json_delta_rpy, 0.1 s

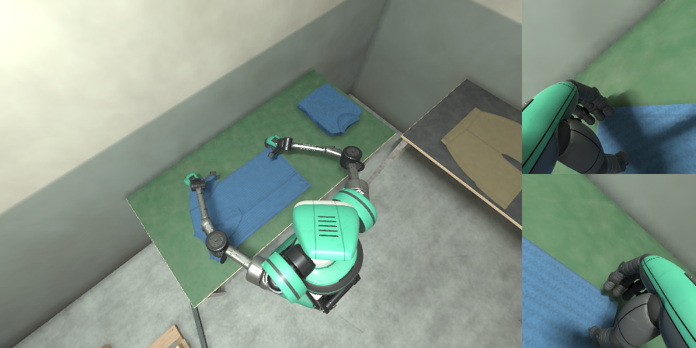R 641 -248 40, 6 -1 -100, 100 0 6, 49, tips 15 14 125, 21 79 126, 4 79 125, -12 80 122, -28 84 110. L 757 223 39, 5 2 -100, -100 1 -5, 50, tips 15 -15 124, 21 -80 125, 4 -81 125, -13 -83 122, -27 -84 109. Base. Camera 57 259 1366, 34 -24 -91, -65 -76 -4

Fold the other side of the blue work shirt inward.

{"right": {"position": {"x": 0.7, "y": 0.1, "z": -1.8}, "grip": 0.52, "little": {"little_x": -0.7, "little_y": 2.2, "little_z": -0.5}}, "left": {"position": {"x": 0.1, "y": -0.1, "z": -2.3}, "grip": 0.58}}
